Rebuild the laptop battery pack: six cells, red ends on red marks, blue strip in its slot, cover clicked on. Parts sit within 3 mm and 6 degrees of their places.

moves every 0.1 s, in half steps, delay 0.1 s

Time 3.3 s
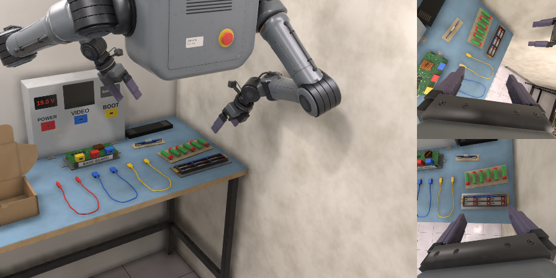C527 R527696656461584537572503570094e585623562 L441671652552585511573463442094e373607579

hold
B500500498
B499501494
B499503489
B498504483
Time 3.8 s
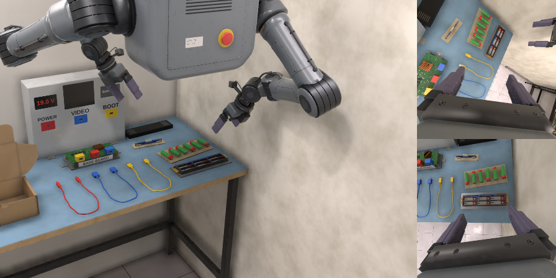C527 R528696655461584537573503569094e585623561 L442671652552585510572463441094e373607580

B498505477
B498507472
B497508467
B496509462
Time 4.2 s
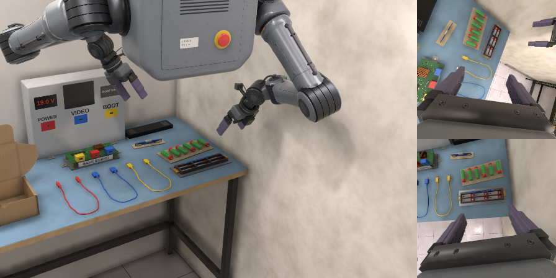C527 R533696650464584540577503563094e583623553 L447671654552585506567463436094e373607586

B496510456
B496511451
B495512447
B495513443
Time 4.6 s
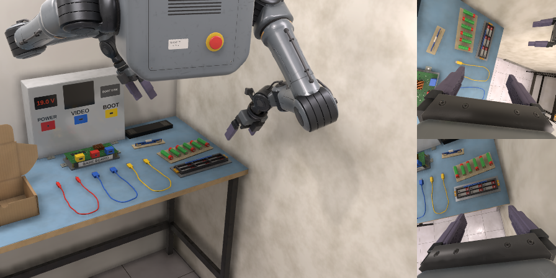C527 R541696640470584545586503552094e578623537 L457671656553585499558463427094e374607598

B494514439
B494515435
B494516431
B494517428
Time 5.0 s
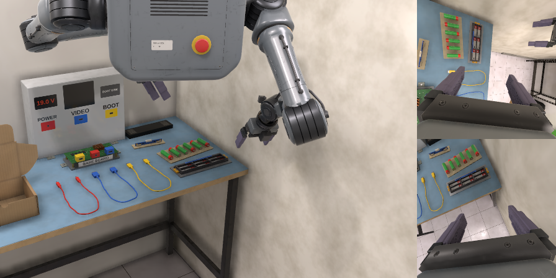C527 R551696624479584550594503534094e568623516 L471671655551585488542463417094e379607614

B494517426
B494518423
B493518421
B493519418
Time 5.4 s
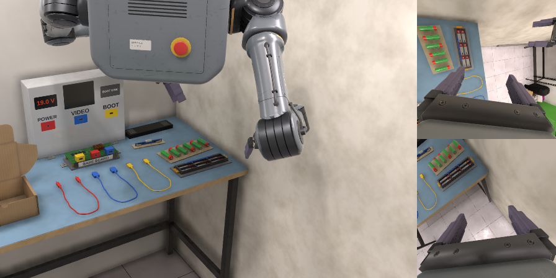C527 R558696603491584553599503512094e550623495 L487671652547585477522463410094e388607633

B493519417
B493520417
B493520416
B493519416
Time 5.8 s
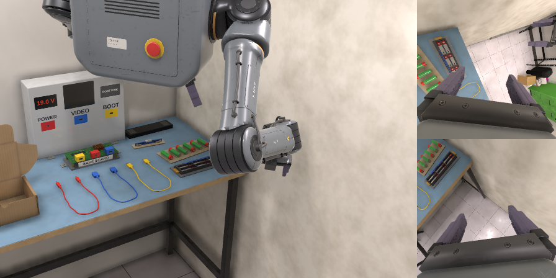C527 R560696578505584554599503486094e524623476 L504671643540585466498463407094e403607650

B493519416
B493519417
B493520417
B493519419
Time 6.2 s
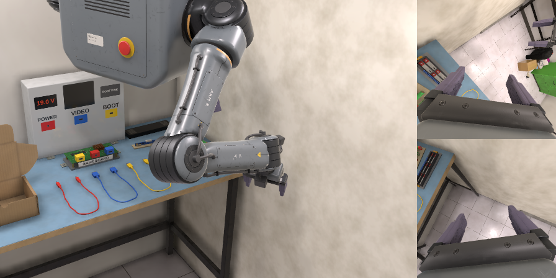C527 R555696553519584551592503461094e495623463 L518671631530585456475463411094e422607664

B494518421
B494518422
B494518424
B494517428
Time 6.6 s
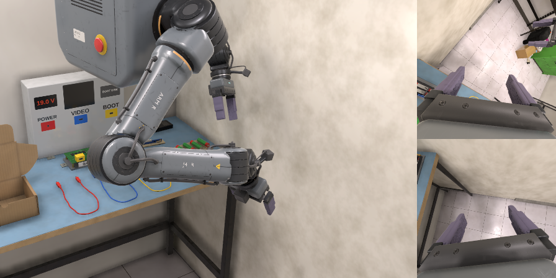C527 R545696532531584544580503440094e464623460 L528671616518585451454463420094e443607672

B494516431
B494515434
B494514438
B495513442
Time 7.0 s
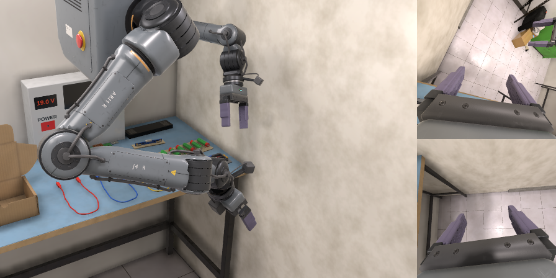C527 R532696516539584537565503424094e437623462 L533671602507585448438463431094e463607674

B495512446
B496512451
B496511455
B496509460
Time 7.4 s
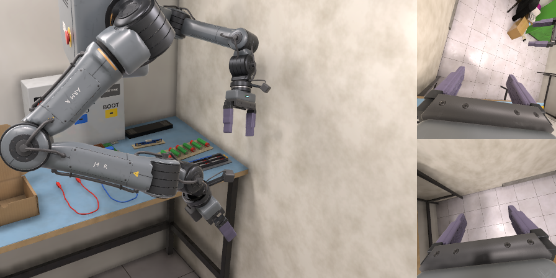C527 R520696506545584530552503415094e417623469 L535671591499585447427463442094e478607673

B497508465
B497507471
B498505476
B498504482
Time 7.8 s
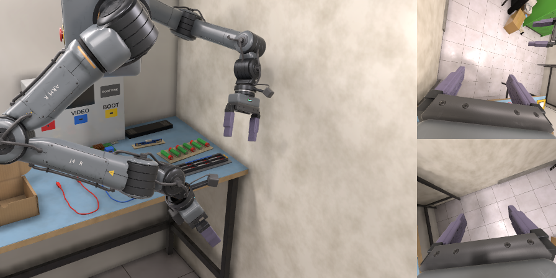C527 R512696500548584525543503410094e405623475 L536671583493585448422463450094e488607671

B499503487
B499502493
hold
hold
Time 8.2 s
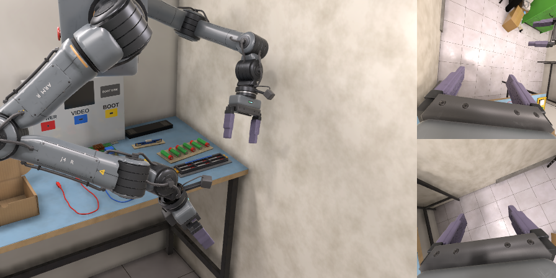C527 R509696499548584524540503408094e400623477 L536671581492585448420463452094e491607670

hold
hold
L500502500500498500500
L503508503498494499500
L505516509497488501500
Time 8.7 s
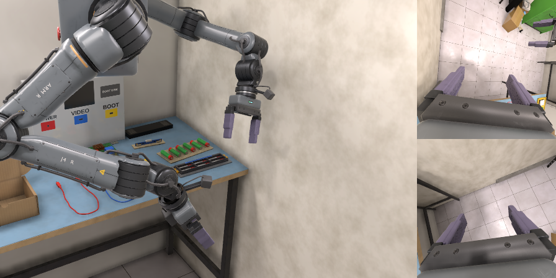C527 R509696499548584524540503408094e400623477 L536671581492585448420463452094e491607670

L505526515495482502500
L507536520495474502500
L509548531495468502500e450538523
L509556542496462500500e438544527
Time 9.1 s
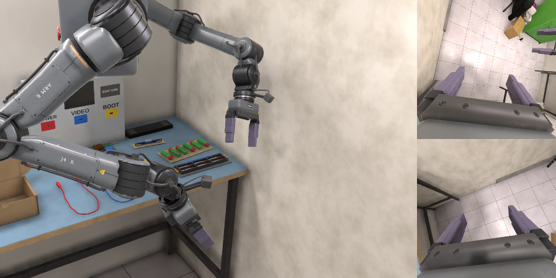C527 R509696499548584524540503408094e400623477 L537676584498583445428461443094e486611673

L504566555497454503500e427540532
L500572571499448504500e418536534
L493578590502446505500e411532536
L483584605506442507500e404526536
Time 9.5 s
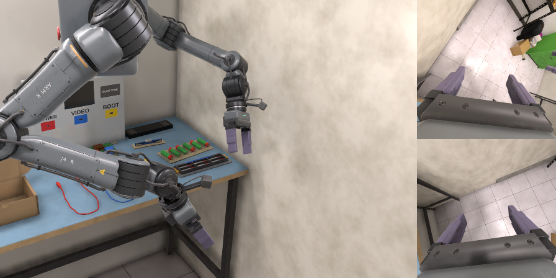C527 R509696499548584524540503408094e400623477 L538690596515582445452458423094e471619679

L470586619509440506500e401518534
L456584633513440505500e399508533
L443580645517442507500e400498532
L432570652519444507500e405490529
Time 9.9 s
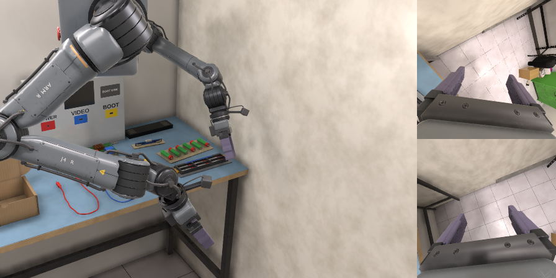C527 R509696499548584524540503408094e400623477 L531709622532587462493462408094e449623686

L423560653521446506500e412480528
L416546648524450505500e420474524
L414534643524454505500e429470522
L417522631525460503500e441468520
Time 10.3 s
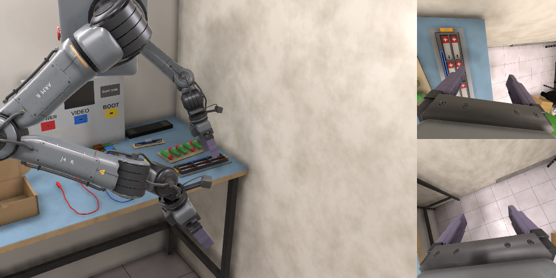C527 R509696499548584524540503408094e400623477 L514723655538592491533477408094e429619692

L424512616523466502500e450468517
L431504600520472504500e460470514
L442500583518476503500e470474512
L456498564514482501500e477478508
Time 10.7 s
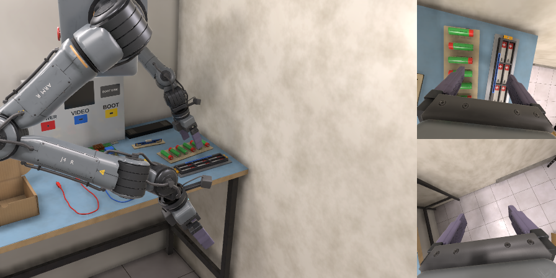C527 R509696499548584524540503408094e400623477 L497726681534593516557493418094e418612696

L470496544511488500500e485484505
L482496525506494500500
hold
hold
